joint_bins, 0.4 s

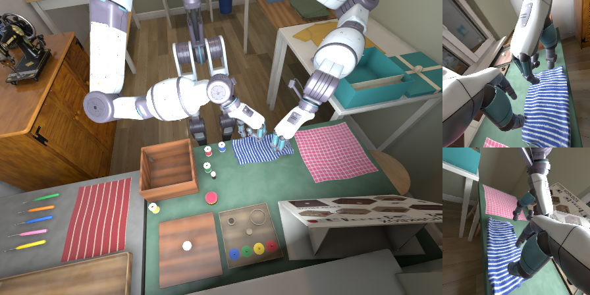R joints 53 27 -73 121 21 -69 30, 461 136 83, 4 1 -100, 62 79 3, 27, tips 22 25 153, 22 90 155, 8 54 93. L joints 36 64 -43 118 66 -45 -17, 529 239 84, 3 -1 -100, -56 83 -3, 27, tips 21 -25 153, 22 -91 155, 9 -55 92. Torso joints 506. Base. Camera 939 -33 745, -56 5 -83, 18 98 -7

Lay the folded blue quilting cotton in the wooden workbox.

148 125 115 111 177 152 72 57 128 128 128 128 128 128 128 128 128 150 112 116 109 167 100 56 59 128 128 128 128 128 128 128 128 128 128 128 128 128
